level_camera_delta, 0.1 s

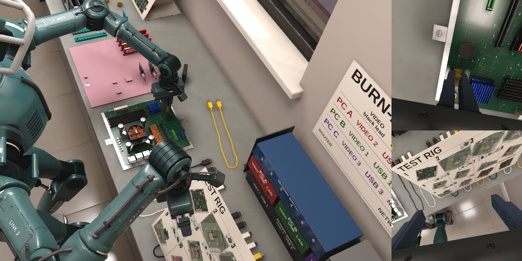R 54 807 382, 17 98 4, 22 0 -98, 110. L 13 1138 948, 0 100 0, -91 0 -41, 7. Base. Camera 1170, 9 80 59, 99 -11 0

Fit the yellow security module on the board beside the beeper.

R500500500 L499506501500500501493 B500500500
